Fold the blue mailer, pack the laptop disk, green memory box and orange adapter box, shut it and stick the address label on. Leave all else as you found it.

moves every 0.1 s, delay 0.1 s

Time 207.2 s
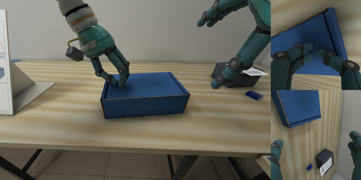C535 R542514310498574567502433574126t500425645i512574647m488574646e617470268 L487539321537593503413534535006t500510643i512487646m488487646e403465282 E500534

R501500501t500505500i500496500m500495500 L503509497
R505500502501500500500t500513500i500488500m500487500e504507495 L503504497t500511506
R510501504t500512500i500489500m500488500e509514489 L503498498t500512506
R515501505501499500500t500510500i500489500m500489500e513511484 L502490498t500511505
R518501505502499500500t500507500i500489500m500488500 L500482500499501501500t500509503
R522501505502499499500t500506500i500489500m500488500 L495477502500504504500t500501500
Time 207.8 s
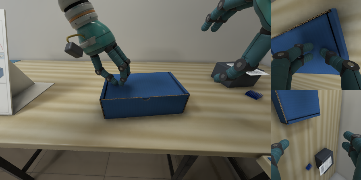C535 R546514312498573568501432573103t500439646i512560647m488559647e623473262 L487536319537593501413534535016t500521649i512487646m488487646e403462282 E500534

R525501507502499499500t500505500i500489500m500488500 L491479504501507508500t500494497
R526503507502499500500t500506500i500489500m500488500 L488485505501510511500t500493497
R528503508t500507500i500489500m500488500 L487490505501512513500t500494497e514484505
R528503508502499500500t500508500i500489500m500488500 L487492505501512514500t500497499
R527503508502499500500t500509500i500489500m500488500 L486491505501511513500
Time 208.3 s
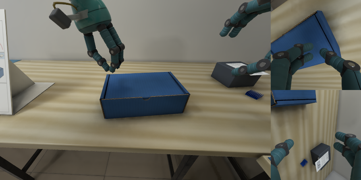C535 R559515315497571570500430571079t500447646i512544647m488542647e631468250 L482527321522598499415520548011t500516646i512487646m488487646e407455283 E500534

R527503507502499500500t500509500i500488500m500488500 L487493504501511512500
R528503508502499500500t500509500i500488500m500488500 L489494504502510511500
R528503508502499500500t500510500i500489500m500495500 L493497503501506507500
R528503507502499500500t500512500i500494500m500495500 L498499501500502503500
R528503507502499500500t500512500i500496500m500498500
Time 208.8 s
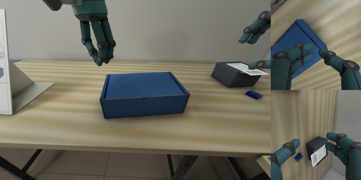C535 R576516320496568573498427568046t500463646i512526647m488526647e637459233 L475523324501600499423501563010t500514646i512487646m488487646e412450285 E500534

R527503508502499500500t500502499i500498499
R527503508502499499500t500508498i500492498m500492498
R528503508502499499500t500504500i500499500m500499500
R528503508502499500500t500507499i500496499m500496499
R527503507t500513496i500492497m500492497
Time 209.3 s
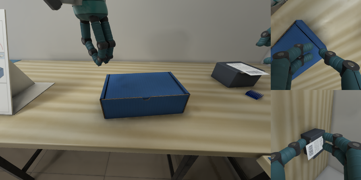C535 R590517324495565575496424565030t500473645i512520646m488520646e638454227 L475523324500600499423501563010t500514646i512487646m488487646e413450285 E500534

R528503507501499500500t500501500i500503500m500503500
R527503507502499500500m500505501
R526502507502499500500i500507502
R524502507502499499500m500503501
R521502506t500499501
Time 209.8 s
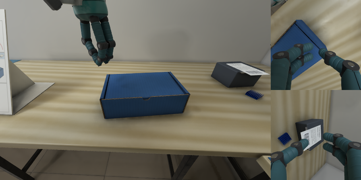C535 R606519329493563578495422563030t500476645i512523646m488523646e639450222 L475523324500600499423501563010t500514646i512487646m488487646e413450285 E500534

R517502505501500500500
R513501504
R510501503501499500500
R506500502
hold
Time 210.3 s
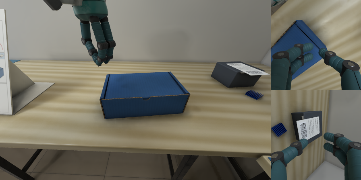C535 R613519331492561579494421561031t500475646i512523646m488523646e639449222 L475523324500600499423501563010t500514646i512487646m488487646e413450285 E500534

hold
hold
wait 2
R499501499
hold
hold
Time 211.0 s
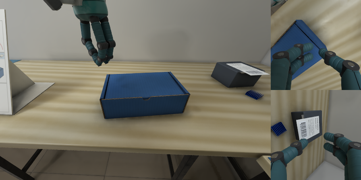C535 R614520331492561579494421561031t500475646i512523646m488523646e639449222 L475523324500600499423501563010t500514646i512487646m488487646e413450285 E500534

hold
R501507499503501500500t500502500i500499500
R501515498507501500500t500509497i500494498m500494498
R500518497508500501500t500504500i500497500m500497500
R500518496509500501500t500507498i500495499m500495499
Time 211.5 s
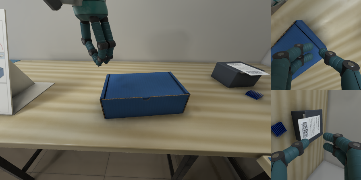C535 R614523330493556583494417555024t500480644i512521646m488521646e639452221 L475523324500600499423501563010t500514646i512487646m488487646e413450285 E500534

R501521496510500501500t500515495i500489497m500489497
R501523497511500501500t500501500i500499500m500499500
R501522498512500501500t500494503i500503502m500502502e503546488
R501521498513500501500t500490503e500550485
R500519501511500501500e497550484
